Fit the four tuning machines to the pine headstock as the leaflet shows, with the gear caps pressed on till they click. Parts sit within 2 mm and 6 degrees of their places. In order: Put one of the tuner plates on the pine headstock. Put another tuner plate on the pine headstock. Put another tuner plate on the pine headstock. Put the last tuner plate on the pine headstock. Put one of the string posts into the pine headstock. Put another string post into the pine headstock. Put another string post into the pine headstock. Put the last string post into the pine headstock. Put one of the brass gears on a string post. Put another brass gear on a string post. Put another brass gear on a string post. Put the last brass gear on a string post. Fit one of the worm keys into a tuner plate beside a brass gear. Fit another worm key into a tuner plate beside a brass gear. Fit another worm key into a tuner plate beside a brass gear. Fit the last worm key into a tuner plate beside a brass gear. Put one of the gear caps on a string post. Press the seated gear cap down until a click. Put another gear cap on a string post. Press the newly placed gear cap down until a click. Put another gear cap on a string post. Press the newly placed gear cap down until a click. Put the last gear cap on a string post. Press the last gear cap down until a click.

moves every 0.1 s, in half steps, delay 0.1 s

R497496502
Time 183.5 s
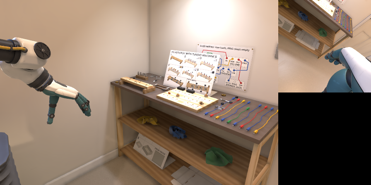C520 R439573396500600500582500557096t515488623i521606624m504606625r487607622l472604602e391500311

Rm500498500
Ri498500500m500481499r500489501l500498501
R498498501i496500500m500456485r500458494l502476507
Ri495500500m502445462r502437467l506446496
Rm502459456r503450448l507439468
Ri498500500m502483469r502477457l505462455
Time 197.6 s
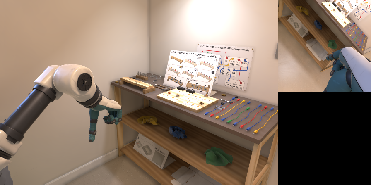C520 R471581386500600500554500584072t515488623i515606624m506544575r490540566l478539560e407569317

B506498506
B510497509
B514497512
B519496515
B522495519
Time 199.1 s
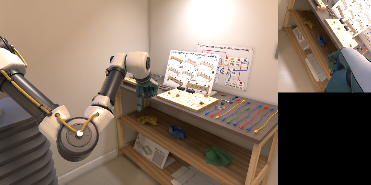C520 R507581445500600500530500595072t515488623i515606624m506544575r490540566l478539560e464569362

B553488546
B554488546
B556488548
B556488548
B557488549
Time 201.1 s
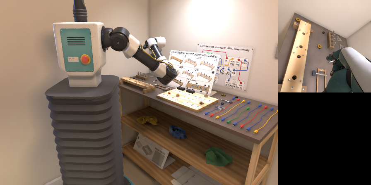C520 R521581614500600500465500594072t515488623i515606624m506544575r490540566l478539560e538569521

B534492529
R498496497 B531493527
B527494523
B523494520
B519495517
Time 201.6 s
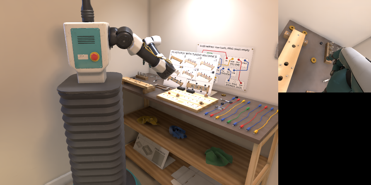C520 R514581637500600499457500590072t515488623i515606624m506544575r490540566l478539560e540569546

B516496514
B512497510
B508498507
B504499504
hold
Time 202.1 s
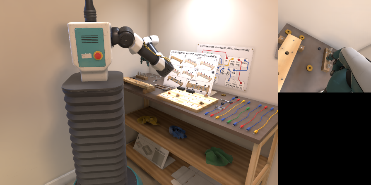C520 R511581645500600500454500589072t515488623i515606624m506544575r490540566l478539560e540569556

hold
hold
hold
hold
R497488500t500506502i500494502
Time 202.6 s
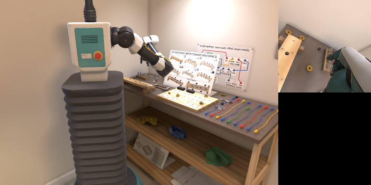C520 R511581645500600500454500589072t515488623i515606624m506544575r490540566l478539560e539569556

R497480500t500512501i500489501
R497480500i500488501
Rt500511500i500489500
Rt500511500i500488500
Rt500512500i500488500
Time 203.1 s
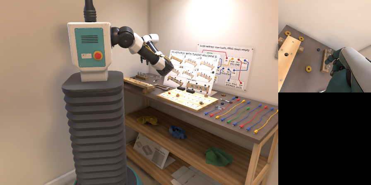C520 R511578645500600500454500589047t515504625i515588626m506544575r490540566l478539560e540568557

Rt500512500i500489500
Rt500511500i500488500
Rt500510500i500488500
Rt500509500i500490500
Rt500509500
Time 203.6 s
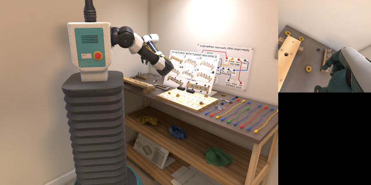C520 R511578645500600500454500589021t515521625i516569626m506544575r490540566l478539560e540568557

Rt500503499i500494499m500500499r500500499l501500499
Rt501517495i502480494m500500497r500500497l501500498
Rt500505499i500494499m500500499r500500499l500500499
Rt501516496i502487496m500500498r500500498l500500498
Rt499493502i498512503m500500502r500500502l500500501 B502497500
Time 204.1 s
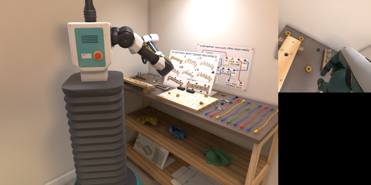C520 R511578645500600500454500589000t516534622i517556623m506544572r490540565l478539558e540568557

Rt499493502 B509488500
Ri498512503 B515479500
B516477500
B511484500
R496496501
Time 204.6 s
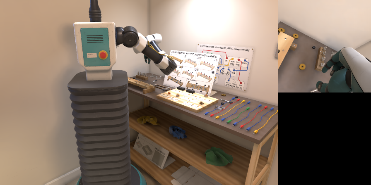C520 R521579653499600499454500589012t515528624i515566625m506544574r490540566l479539560e548568563

hold
hold
hold
R505504503
hold
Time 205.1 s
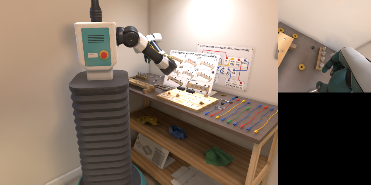C520 R518578651500600500454500589012t515527624i515566625m506544574r490540566l479539560e547568563

hold
hold
hold
hold
R511510517500510500500
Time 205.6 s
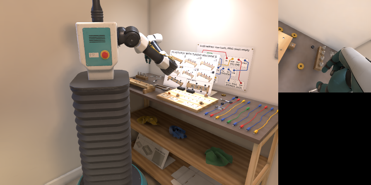C520 R519578652500600500454500589012t515527624i515566625m506544574r490540566l479539560e547568563

R527526537500520500500
R542540556500530500500
R548546567502536499500
R551548572500538497500
R551550572500540497500
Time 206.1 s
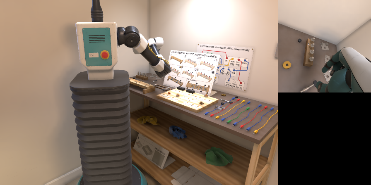C520 R529588666499600500477500597012t515527624i515566625m506544574r490540566l479539560e535576571

R551550572502540499500
R551550572502540499500
R553548570502540499500
R553548570500538497500
R549550566502536496500
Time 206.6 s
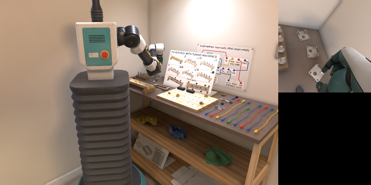C520 R543602684499600499511501599012t515527624i515566625m506544574r490540566l479539560e522574586

R545550561502534496500
R534552547503528498500
R521548530503518498500
R509534511
R504512502
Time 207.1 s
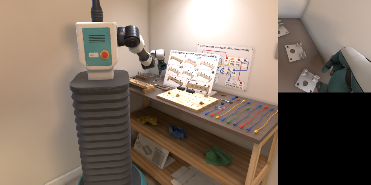C520 R550615695500600499530501595012t515527624i515566625m506544574r490540566l479539560e515567597

R500498497502502499500
hold
hold
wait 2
R499496496
hold
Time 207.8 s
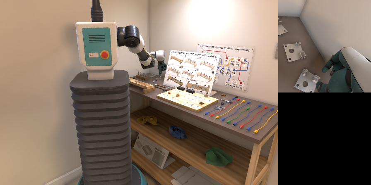C520 R551615695500600500531500595012t515527624i515566625m506544574r490540566l479539560e515567597

hold
hold
R499508498500498500500
R499522498500496500500
R499528498
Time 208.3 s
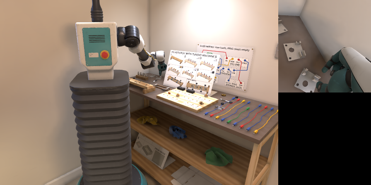C520 R551618695500600500530500596012t515527624i515566625m506544574r490540566l479539560e514566597

R498524497
R498516497
R498510497
hold
hold
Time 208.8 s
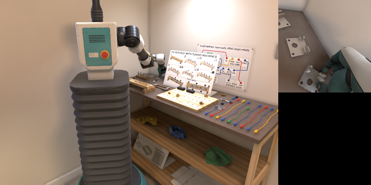C520 R551623695500600500529500596012t515527624i515566625m506544574r490540566l479539560e514566598

hold
Rt500505500i500495500
hold
Ri500494500
Rt500504500i501494500
Rt500504500i501494500
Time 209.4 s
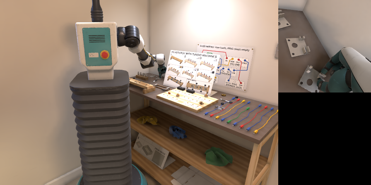C520 R551623695500600500529500596004t515532624i515560626m506544574r490540566l479539560e514566598

Rt500501500i500499499
Rt501503499i501495498m500500499r500500499
Rt501508497i501491496m500500497r500500497l500500498
Rt501511496i502488496l501500497
Rm500500497r500500497
Rm500500497r500500497l501501497
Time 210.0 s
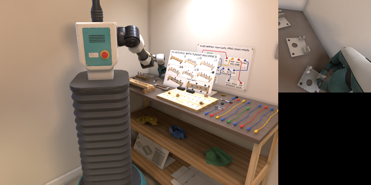C520 R551623695500600500529500596002t515533624i516558625m506544572r490540564l479539557e514566598

Rm500500497r500500497
Rm500500497r500500497l500500498
Rm500500497r500500497l500500498
hold
R498492497m500500497r500501497l500501498
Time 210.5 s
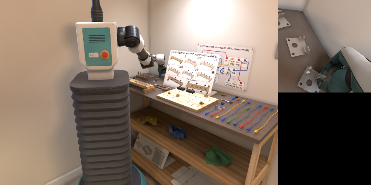C520 R551623695500600500529500596002t515533624i516558625m506544567r490540559l479540554e514566598

R491470492500496500500
R484450482500492500500m500500497l500501498
R467444465500484500500
R449456448501476502500m500501498r500501499l500501499
R435464437500470503500
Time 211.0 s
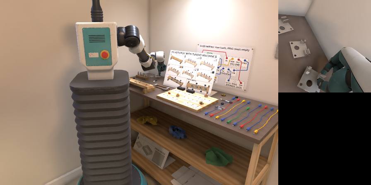C520 R547615691500600500522500598002t515533624i516558625m506544564r490541557l478541551e517574589

R428470427500464503500
R422476424500462503500r499502499
R420480421500460503500
R418478422498460504500
R419478423498460504500
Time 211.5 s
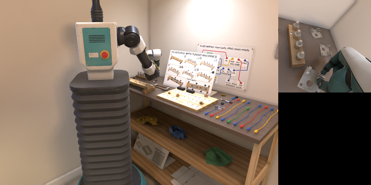C520 R528609673499600501491499600003t515533624i516558625m506545563r490543556l478542551e523584571

R419478423498462504500
R421478422497462502500
R421478422497460502500
R419478423498460504500
R421480425498462504500
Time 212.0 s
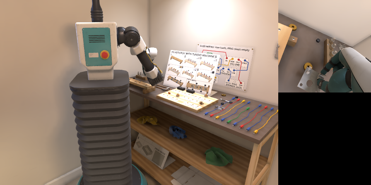C520 R508604653497600499458500591003t515533624i516558625m506545563r490543556l478542551e526588559

R422484427497462502500
R433498438497468502500
R451518457497476502500
R473526478
R488514491498496501500
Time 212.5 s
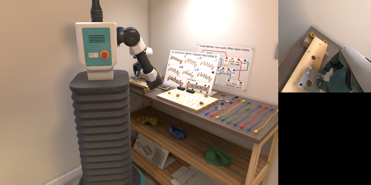C520 R493604638496600497436500577003t515533624i516558625m506545563r490543556l478542551e521592552

R496502498
hold
hold
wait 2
R498498501
R497498502t502511497
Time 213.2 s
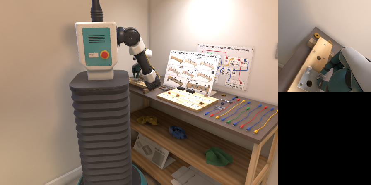C520 R493606638496600496436500577003t515533624i516558625m506545563r490543556l478542551e521592552

hold
hold
hold
R498502501500502500500
R497508502498504501500
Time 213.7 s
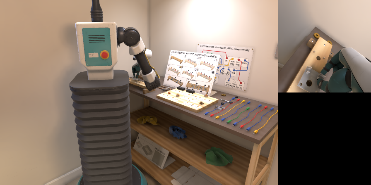C520 R492606638496600496436500577003t515534624i516558625m506545563r490543556l478542551e520592552

R497510502
R498508501
R497508500
R499508498
R499506498
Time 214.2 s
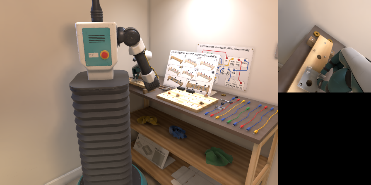C520 R492609639495600496437500578003t515534624i516558625m506545563r490543556l478542551e519593552

R499506498t501508498i501493498
Rt500502499i500497499
Rt500499500i500501500
Rt500497500i500503500
Rt500496500i500503500
